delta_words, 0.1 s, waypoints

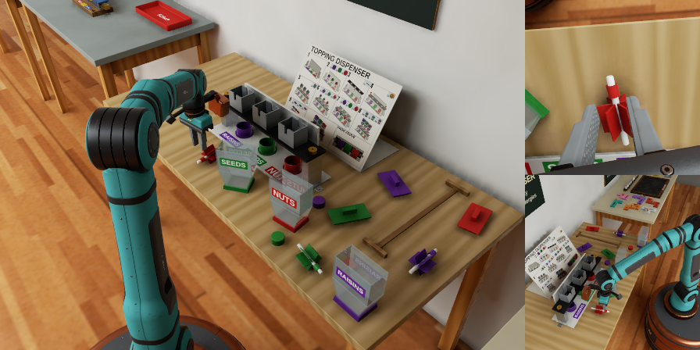R -240 908 1257, 0 100 0, -74 0 68, 30. Base. Camera 1000, -2 64 77, 100 4 0

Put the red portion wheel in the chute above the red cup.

R down 2 tipaway 0 B500501500
